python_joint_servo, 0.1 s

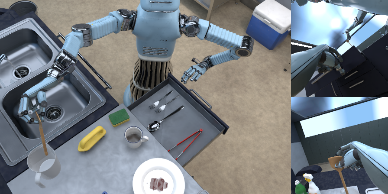R joints 111 61 -67 43 -131 48 -88, 822 -398 525, 77 33 -55, 53 -81 25, 0, tips 18 76 126, 27 91 128, 7 90 127, -10 65 58, -22 63 51. L joints 32 82 -121 122 -122 -93 144, 251 195 28, 65 -50 -57, -47 32 -82, 35, tips 16 -63 127, 26 -115 128, 7 -114 127, -10 -63 72, -21 -61 63. Torso joints 312. Camera 1256 -2 1430, -53 -2 -85, -8 100 3
right.servo_j([1.939, 1.069, -1.177, 0.755, -2.293, 0.834, -1.534])
right.gripper.move(0.000)
right.move_thumb(0.018, 0.076, 0.126)
right.move_index(0.027, 0.091, 0.128)
right.move_middle(0.007, 0.090, 0.127)
right.move_ring(-0.010, 0.065, 0.058)
right.move_little(-0.022, 0.063, 0.051)
left.servo_j([0.566, 1.436, -2.116, 2.124, -2.125, -1.626, 2.509])
left.gripper.move(0.035)
left.move_thumb(0.016, -0.063, 0.127)
left.move_index(0.026, -0.115, 0.128)
left.move_middle(0.007, -0.114, 0.127)
left.move_ring(-0.010, -0.063, 0.072)
left.move_little(-0.021, -0.061, 0.063)
torso.move(0.312)

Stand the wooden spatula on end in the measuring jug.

right.servo_j([1.844, 1.148, -1.198, 0.946, -2.414, 0.813, -1.351])
right.move_thumb(0.020, 0.088, 0.123)
right.move_index(0.024, 0.084, 0.125)
right.move_middle(0.006, 0.085, 0.124)
left.move_ring(-0.010, -0.063, 0.071)
left.move_little(-0.020, -0.061, 0.063)
